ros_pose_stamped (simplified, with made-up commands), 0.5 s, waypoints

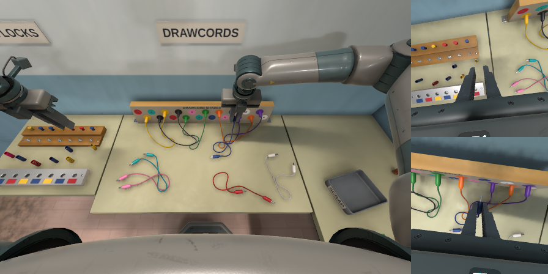R 578 -119 128, 20 0 -98, -2 -100 0, 12. L 482 486 207, 21 0 -98, 0 -100 0, 20. Base. Head 0 56. Camera 126 1 664, 56 0 -83, 0 -100 0
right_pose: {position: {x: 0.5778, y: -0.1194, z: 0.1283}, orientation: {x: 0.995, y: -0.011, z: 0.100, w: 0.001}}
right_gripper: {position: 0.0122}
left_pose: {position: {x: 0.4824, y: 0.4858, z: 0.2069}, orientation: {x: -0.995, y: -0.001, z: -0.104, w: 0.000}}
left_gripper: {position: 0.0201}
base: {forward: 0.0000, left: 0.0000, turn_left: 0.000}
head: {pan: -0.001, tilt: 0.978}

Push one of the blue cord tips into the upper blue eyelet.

right_pose: {position: {x: 0.6114, y: -0.1245, z: 0.0927}, orientation: {x: 0.995, y: 0.001, z: 0.103, w: 0.001}}
right_gripper: {position: 0.0002}
left_pose: {position: {x: 0.4826, y: 0.4861, z: 0.2066}, orientation: {x: -0.995, y: -0.001, z: -0.104, w: 0.000}}
